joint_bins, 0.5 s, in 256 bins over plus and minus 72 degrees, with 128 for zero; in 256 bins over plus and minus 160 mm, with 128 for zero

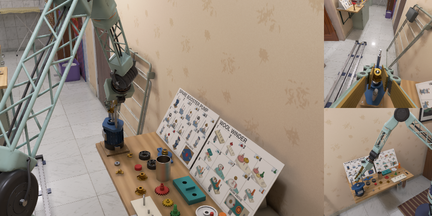R joints -1 42 108 106 30 41, 954 181 256, 54 49 -68, 67 -74 0, 23. Torso joints 156. Base. Camera -425 -557 913, 87 29 -40, 32 -95 0

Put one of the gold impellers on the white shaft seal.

128 132 128 136 129 119 23 128 128 128 128
